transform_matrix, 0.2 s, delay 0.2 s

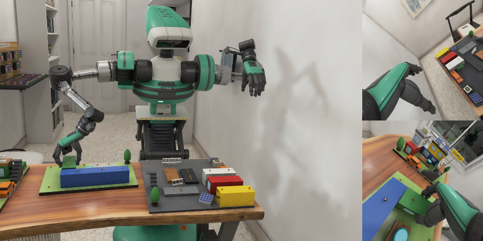R 415 -434 828, 1 0 -100, 11 -99 0, 46, tips 14 15 124, 24 76 125, 6 76 125, -11 43 55, -22 42 51. L 360 328 1126, 0 -1 -100, -100 1 0, 96, tips 15 12 123, 21 -106 124, 4 -106 125, -13 -107 122, -28 -104 102. Base. Camera 1654 -231 1336, -95 19 -25, 19 98 5
right matrix: 0.994 0.111 0.011 0.415 0.111 -0.994 0.001 -0.434 0.011 0.000 -1.000 0.828; gripper: 0.046; thumb: 0.014 0.015 0.124; index: 0.024 0.076 0.125; middle: 0.006 0.076 0.125; ring: -0.011 0.043 0.055; little: -0.022 0.042 0.051
left matrix: -0.010 -1.000 0.002 0.360 -1.000 0.010 -0.006 0.328 0.006 -0.003 -1.000 1.126; gripper: 0.096; thumb: 0.015 0.012 0.123; index: 0.021 -0.106 0.124; middle: 0.004 -0.106 0.125; ring: -0.013 -0.107 0.122; little: -0.028 -0.104 0.102
base: 0.000 0.000 0.000

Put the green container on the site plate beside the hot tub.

right matrix: 0.994 0.111 0.012 0.415 0.111 -0.994 0.001 -0.434 0.012 0.000 -1.000 0.821; gripper: 0.031; thumb: 0.015 0.036 0.121; index: 0.023 0.066 0.124; middle: 0.006 0.067 0.122; little: -0.022 0.042 0.050
left matrix: -0.010 -1.000 0.002 0.360 -1.000 0.010 -0.007 0.328 0.007 -0.003 -1.000 1.126
